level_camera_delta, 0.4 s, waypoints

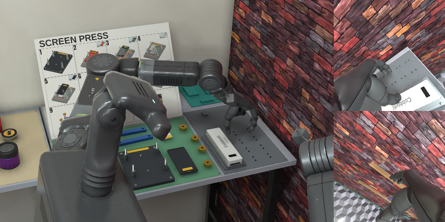R 379 775 794, 0 100 0, 94 0 34, 96, tips 15 -12 123, 21 106 124, 4 106 125, -13 107 122, -28 104 102. L 236 939 1349, -1 100 0, -94 -1 -35, 65, tips 20 -9 125, 24 -89 126, 6 -88 125, -10 -40 66, -21 -39 60. Base. Camera 1017, 1 55 84, 100 -1 0

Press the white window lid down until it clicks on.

R500500499 L500454499500500499503t496503500i500500500m500500500r500500500l500500499 B500500500
